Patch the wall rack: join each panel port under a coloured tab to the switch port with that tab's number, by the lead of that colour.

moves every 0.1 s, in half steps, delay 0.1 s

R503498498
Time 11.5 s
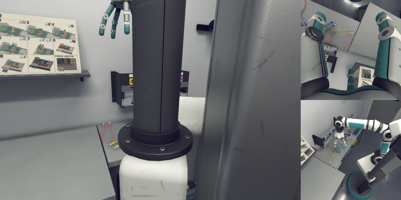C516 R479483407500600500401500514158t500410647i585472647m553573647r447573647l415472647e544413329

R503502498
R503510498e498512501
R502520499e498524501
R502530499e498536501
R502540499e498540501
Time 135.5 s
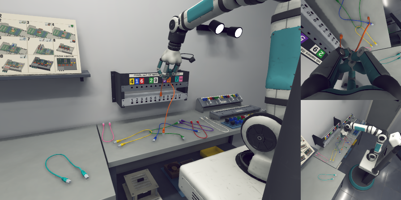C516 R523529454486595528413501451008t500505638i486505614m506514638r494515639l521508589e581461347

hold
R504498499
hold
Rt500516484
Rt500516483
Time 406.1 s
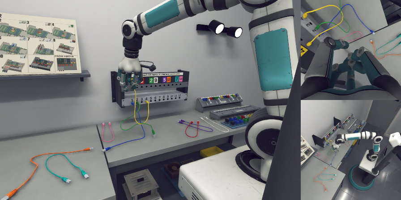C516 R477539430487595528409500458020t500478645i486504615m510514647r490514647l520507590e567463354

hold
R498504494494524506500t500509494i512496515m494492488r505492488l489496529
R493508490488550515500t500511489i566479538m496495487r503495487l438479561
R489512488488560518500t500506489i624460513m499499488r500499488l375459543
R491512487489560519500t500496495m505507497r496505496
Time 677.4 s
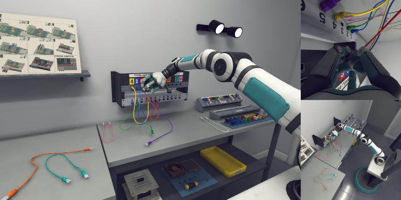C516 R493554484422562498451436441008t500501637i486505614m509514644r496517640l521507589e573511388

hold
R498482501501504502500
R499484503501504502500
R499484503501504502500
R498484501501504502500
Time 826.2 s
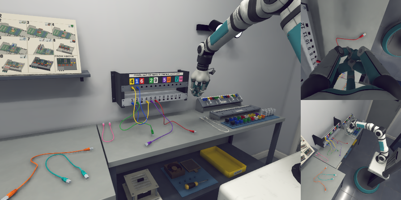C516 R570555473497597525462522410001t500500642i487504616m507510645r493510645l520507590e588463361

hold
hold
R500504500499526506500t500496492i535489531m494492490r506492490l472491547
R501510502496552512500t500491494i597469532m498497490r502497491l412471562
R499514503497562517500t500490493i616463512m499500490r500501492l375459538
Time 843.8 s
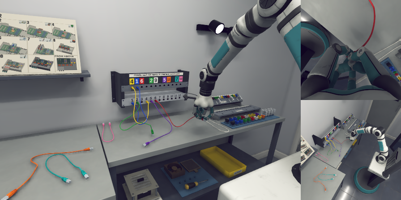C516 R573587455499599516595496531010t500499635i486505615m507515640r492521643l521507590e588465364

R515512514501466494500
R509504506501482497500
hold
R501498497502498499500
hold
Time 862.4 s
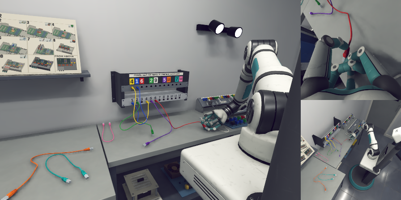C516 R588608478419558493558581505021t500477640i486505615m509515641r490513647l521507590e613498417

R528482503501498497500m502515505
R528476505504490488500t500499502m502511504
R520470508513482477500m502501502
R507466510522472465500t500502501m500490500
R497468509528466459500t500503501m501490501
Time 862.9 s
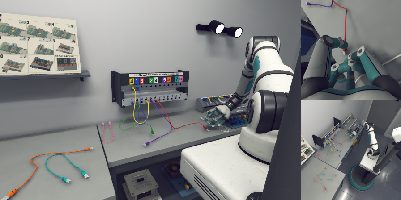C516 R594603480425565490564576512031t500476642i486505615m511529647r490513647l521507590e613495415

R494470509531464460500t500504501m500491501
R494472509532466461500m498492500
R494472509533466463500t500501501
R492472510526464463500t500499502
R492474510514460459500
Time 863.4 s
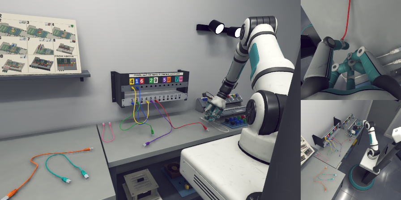C516 R594596483459591495575537555020t500480643i486505615m510515647r490513647l521507590e601479408

R493476512507458457500m500499500
R492476513505456458500
R492474510504454459500
R492474510503452462500
R494480506503462472500
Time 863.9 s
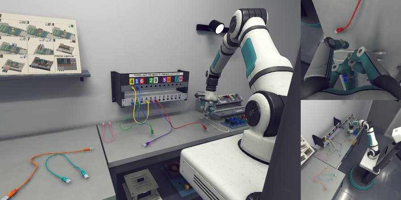C516 R593590486499600493554507584020t500478645i486505615m510514647r490513647l521507590e589474405

R497490502503482486500
R502496499
hold
hold
hold
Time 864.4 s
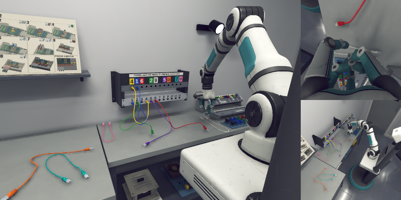C516 R593588487509599494543501590020t500478645i486505615m510514647r490513647l521507590e585472404

hold
hold
R501500497
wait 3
R498514482504512507500t500499500
R492530467509522513500
R489536459511528517500
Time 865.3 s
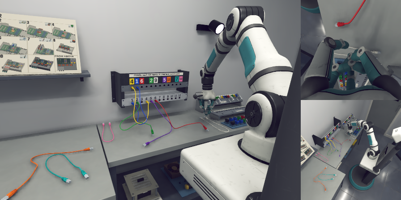C516 R593590486507600495546501589020t500478645i486505615m510514647r490513647l521507590e585472403

R489534462512528518500
R489534462514528517500
R489534462513526515500
R489534466511522512500
R493532476511518509500
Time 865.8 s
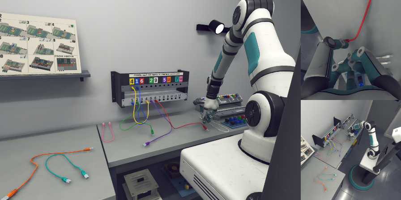C516 R590598477493600506565500576021t500477645i486505615m510514647r490513647l521507590e588468398

R494528487506512506500
R495526496502506503500
R496522501
R497516499
R499512498
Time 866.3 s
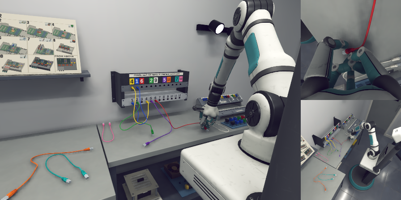C516 R587607474488599512574501567021t500477645i486505615m510514647r490513647l521507590e589469399

R500510500
R500508500
R501508497
R501504497
Rr500501500
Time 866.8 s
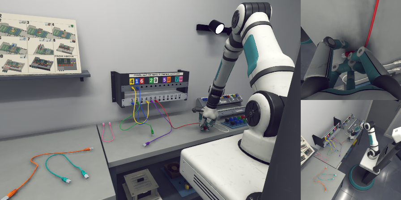C516 R587610474488599512574500568020t500477645i486505615m510514647r491512646l521507590e589470401

Rr498502501
Rr498503501
Rr497504502
Rr496505503
R501502497r496505504
Rr496506504
R501504497r495506504
Rr495507504
Rr495508505
Rr494508505
Rr494509505
Rt500510500m495493499r496506503
Rt500518496m489485489r498502501
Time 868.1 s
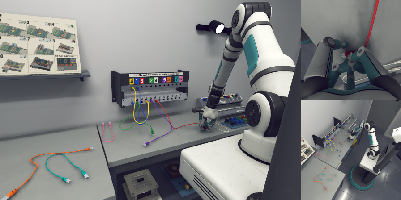C516 R587610474488599513574500568020t500477645i486505615m510514647r491512647l521507590e589470401

Rt500527484m489485489r499501500
Rt500529476m490486488r507490496
Rt500526478m491487487r511486489
Rt500525479
Rt500525479m492486487
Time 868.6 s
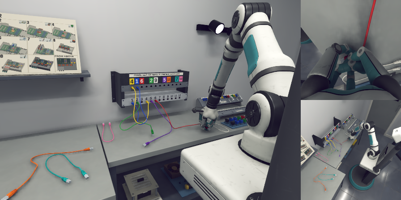C516 R587610474488599513574500568000t500497639i486505615m502506641r492510646l521507590e589471401

Rt500525478m492485488r510489490
Rm492485488
Rm493485488
hold
Rm493484488
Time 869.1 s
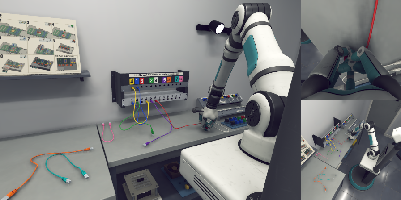C516 R587611474488599512574500568000t500501639i486505614m503510642r492509644l521507590e589471401

Rt500522477m493484488
Rt500522476
Rt500522475
Rt500520480m496487492
R501498497t500519482m496487491
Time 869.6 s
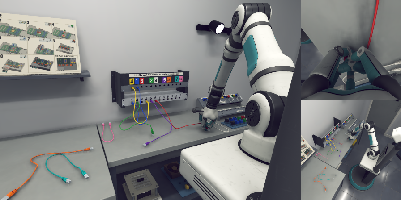C516 R587611474488599512574500568001t500502639i486505614m503511642r492509644l521507590e589471401

R502494499t500519483
R500492500
R500490500m496487492
R501488497
R502484496
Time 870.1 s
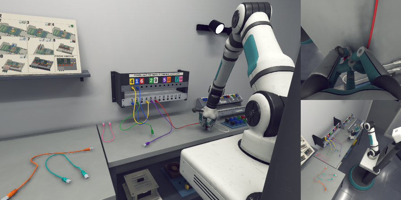C516 R587610474488599512574501568002t500503639i486505614m504512642r492509644l521507590e589470401

R504480495t500519482m496487492
R505478497t500519481
R504478495
R504480495t500517484
hold
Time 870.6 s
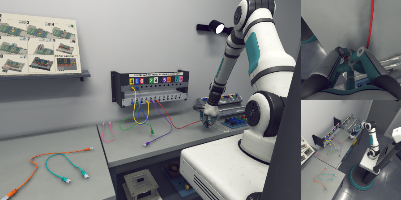C516 R588606473488599512574500568003t500503639i486505614m504513642r492509644l521507590e589468398

hold
R499498498
hold
Rt500518483
Rt500518482
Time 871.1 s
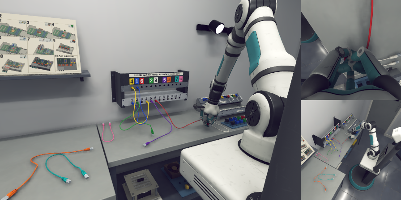C516 R588604473488599512574500568003t500503639i486505614m504513642r492509644l521507590e589467397

Rm496487492
hold
Rt500517485
Rt500511490m500492498r507493495
Rt500489504m504498503r502500500
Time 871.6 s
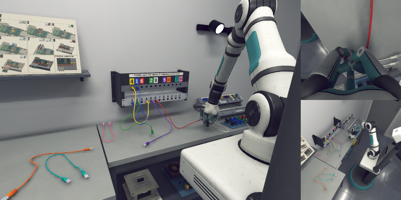C516 R588604473488599512574501568003t500503639i486505614m504513642r492509644l520507590e589467397

Rm504498503r500502502
Rt500489504m504499503r499503502
Rt500489503m502501502
Rt500489503
Rt500488502m501501501
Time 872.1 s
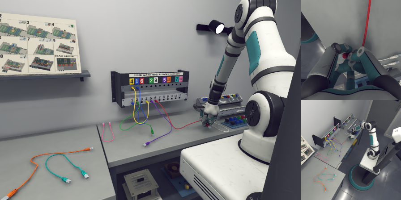C516 R588604473488599512574501568010t500490644i486505614m509512646r491512646l520507590e589467397

Rt500490501
Rt500495499r500501500
Rt500500498
Rt500503497
Rt500502498
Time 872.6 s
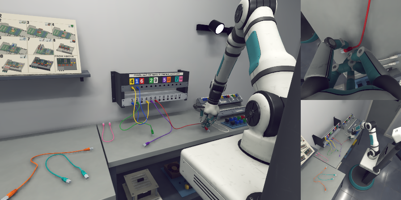C516 R588604473488599512574501568019t500478645i486505614m509513647r491513647l520507590e589467397

hold
R502498499t500499501
R506486513495498496500
R514470534488498489500t500498502
R519458545484498484500
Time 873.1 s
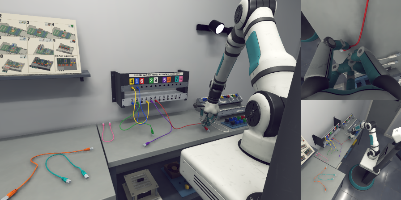C516 R589602475490599510573501568019t500480644i486505614m509513647r491513647l520507590e589467397

R520456547483498482500
R515468533489498488500
hold
R502496499499500498500
hold
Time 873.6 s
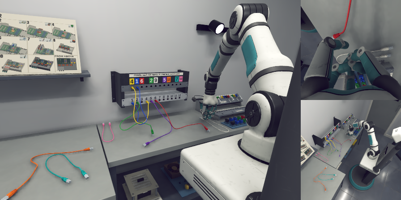C516 R592595483500600500572500569020t500478645i486505614m509513647r491513647l520507590e587471402

hold
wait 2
R498512479510502510500t500499501
R497524461520504518500
R499530452525506522500
R499530455525506522500
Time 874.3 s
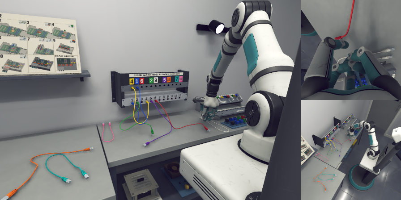C516 R592598480494600506573500568020t500477646i486505614m509513647r491513647l520507590e588468399

R497530463520504518500
R495530472516504513500
R494526487510502508500
R494524499
R493520504501500502500
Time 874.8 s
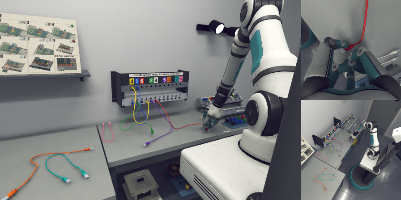C516 R591605472481595522576500565020t500477646i486505614m509513647r491513647l520507590e592466395

R495516503
R498510501
R501508497
R501508497
R501508497
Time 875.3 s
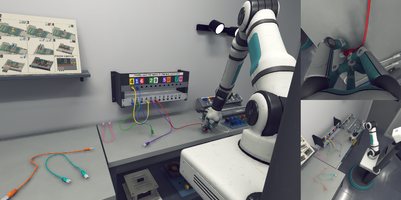C516 R589610473480595523576500565020t500477646i486505614m509513647r491513647l520507590e592469398

R499508498r498501501
Rr495503503
R494504494t500503497r492505505
R492504491t500504495r489506506
R492504491t500504496r488506506
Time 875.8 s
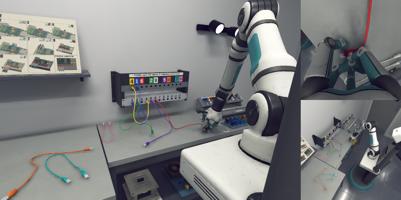C516 R590611473480595524576500565018t500477646i486505614m509513647r493511645l520507590e592469399

Rt500501499r485506506
Rt500502497r484505505
Rt500502497r482504505
Rt500502497r481503504
Rt500501498r480502504
R499508491
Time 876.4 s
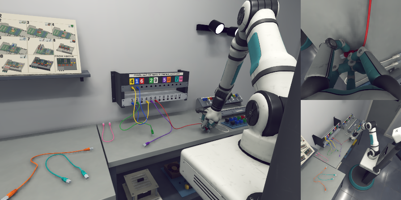C516 R589610473480595524576499565017t500483639i486505614m509513647r491514647l520507590e592468398

R503494486t500501499r482502504
R505478482
R509464484r491505504
R510458486498500501500r507503500
R510456486r514499497
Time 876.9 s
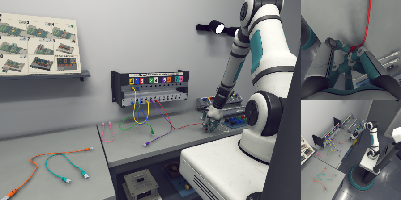C516 R590605470480595523576500565025t500484637i486505614m509513647r475516651l520507590e592466395

R508460487498500501500r513497496
R506476491r508497497
R502490496
Rt500499501r502499499
hold
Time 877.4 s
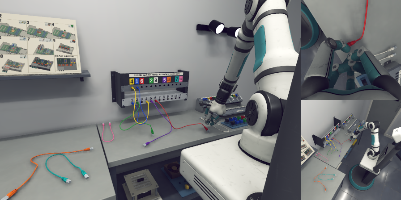C516 R591598468479595522576501565016t500485637i486505614m509513647r489514647l520507590e592462389

R500498500499500498500t500509495i512496516m495493489r506493489l489496529
R506494513490502492500t500505495i566479539m497496487r504496487l438479562
R514490527484504487500t500500495i624460513m500500488r500500488l375459543
R516488535480506482500t500495496m505508497r495505495l381461521
R517486536479508480500t500494498m504505496r496505496
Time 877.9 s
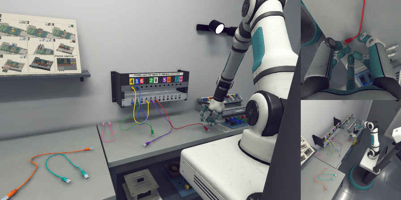C516 R593597472486598515577501564010t500487633i565478653m507510635r493510634l448483653e591463391

R517486536478508481500r497504499
R517488532482506483500i510497492l487496491
R511492519488504489500l490497492
hold
hold
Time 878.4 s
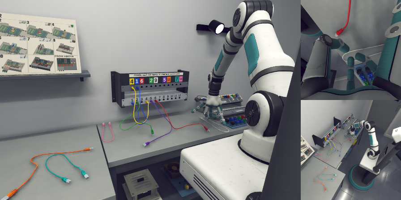C516 R597595480500600500581500559022t500481633i613463629m511515632r489515633l390464632e589469400

Rl498499498
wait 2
Ri501500499l499500498
Ri491503508l511504509
Rl512504510
Ri493502506l518506513
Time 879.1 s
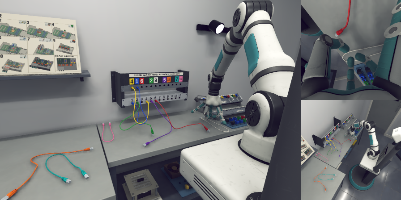C516 R597595480500600500581500559022t500481633i612464630m511515632r489515633l390465632e589469400

Rl519506511
Rl519506510
Ri501500499l520506508
Rl520506507
Rl521507505
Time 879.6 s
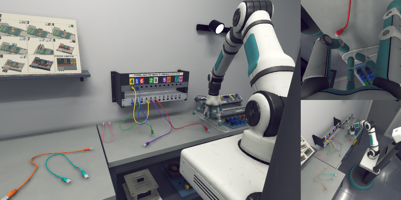C516 R597595480500600500581500559022t500481633i603466638m511515632r489515633l422475652e589469400

Ri504499497l521507504
Rl521507502
Ri504499497l521507501
Ri503499498l521507500
Ri494502504l521507498
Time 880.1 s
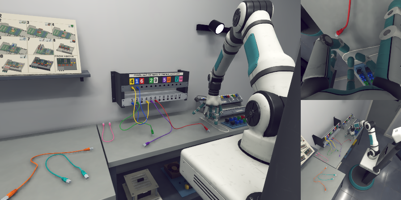C516 R597595480500600500581500559022t500481633i604466637m511515632r489515633l451484658e589469400

Ri489503507l521507496
Ri481506511l521507495
Ri481506510l520506494
Ri480506509l516505494
Ri480507507l510503496
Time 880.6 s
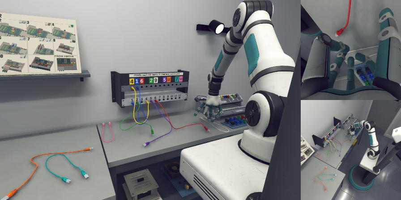C516 R597595480500600500581500559022t500481633i589471646m511515632r489515633l486495653e589469400

Ri479507506
Ri479507504l503501498
Ri479507502
Ri479507501l503501498
Ri479507499l504501497
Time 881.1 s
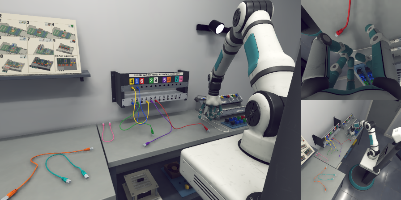C516 R597595480500600500581500559022t500481633i558481655m511515632r489515633l498499648e589469400

Ri479507498l504502497
Ri480507496l504502496
Ri480506495l504502496
Ri481506493l504501496
Ri481506492l505501495
